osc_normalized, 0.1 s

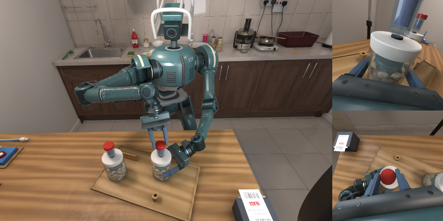R 492 -274 208, 55 -5 -83, -9 -100 0, 41. L 492 -281 63, 11 -97 -20, -99 -11 0, 89. Base. Camera 933 -417 705, -75 30 -59, 39 92 -3

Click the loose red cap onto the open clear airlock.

[0.004, -0.004, 0.109, 0.000, -0.024, -0.004, 0.38, 0.008, 0.001, 0.000, 0.000, 0.000, 0.000, -0.53, 0.000, 0.000, 0.000]
